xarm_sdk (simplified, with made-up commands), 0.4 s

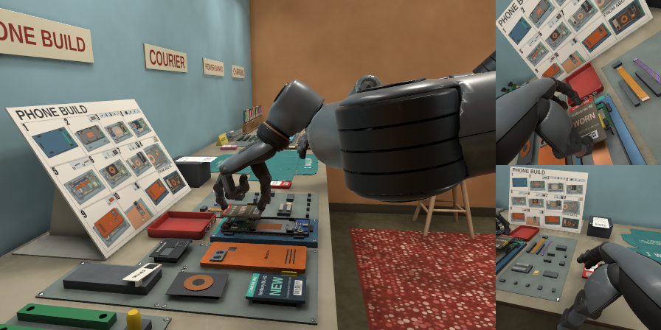R 455 -326 910, 4 52 -85, 100 -8 0, 96, tips 17 -13 122, 29 106 123, 6 107 125, -18 107 121. L 591 -3 859, -1 1 -100, -97 -22 0, 37, tips 17 -12 121, 27 -86 122, 6 -45 64, -14 -43 56. Base. Camera 404 633 1083, 26 -94 -21, -97 -26 -3
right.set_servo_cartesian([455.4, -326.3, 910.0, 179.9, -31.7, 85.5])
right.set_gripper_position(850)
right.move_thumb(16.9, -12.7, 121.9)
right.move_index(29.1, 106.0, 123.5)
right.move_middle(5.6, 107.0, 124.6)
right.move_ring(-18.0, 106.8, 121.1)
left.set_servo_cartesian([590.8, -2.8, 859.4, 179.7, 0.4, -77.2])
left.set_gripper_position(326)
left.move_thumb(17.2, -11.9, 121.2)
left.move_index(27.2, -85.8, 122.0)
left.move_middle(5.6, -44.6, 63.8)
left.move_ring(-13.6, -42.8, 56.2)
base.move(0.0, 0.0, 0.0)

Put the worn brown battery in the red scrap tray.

right.set_servo_cartesian([455.7, -326.3, 909.7, 179.9, -31.7, 85.5])
right.move_thumb(16.8, -12.7, 121.9)
right.move_index(29.1, 105.9, 123.5)
left.set_servo_cartesian([681.1, 2.9, 858.0, 180.1, 0.7, -77.1])
left.set_gripper_position(195)
left.move_thumb(17.1, -15.8, 119.1)
left.move_index(26.2, -75.1, 120.9)
left.move_middle(5.6, -44.7, 63.9)
left.move_ring(-13.4, -42.4, 56.5)
base.move(0.1, 0.0, 0.0)
